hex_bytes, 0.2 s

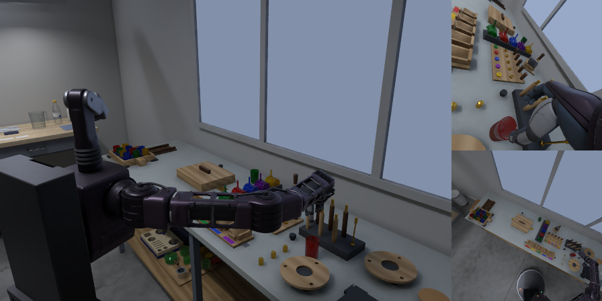R 278 577 998, 0 100 0, 14 0 99, 59, tips 13 3 105, 20 75 106, 6 75 105, -8 34 56, -18 33 50. Base. Camera 732, -1 31 95, 100 2 0

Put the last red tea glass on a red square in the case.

7FC7F982C800800800451800800800800800800800800800800800800800800800800800800
